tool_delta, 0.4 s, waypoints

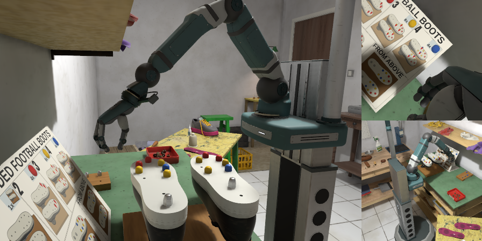R -198 223 740, 0 100 0, -92 0 -39, 23, tips 16 28 124, 24 66 125, 6 66 125. Base. Camera 409, 0 19 98, 100 -1 0

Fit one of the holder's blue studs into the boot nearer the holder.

R375576560500499520501t500500501i500500500m500500500 B500500500
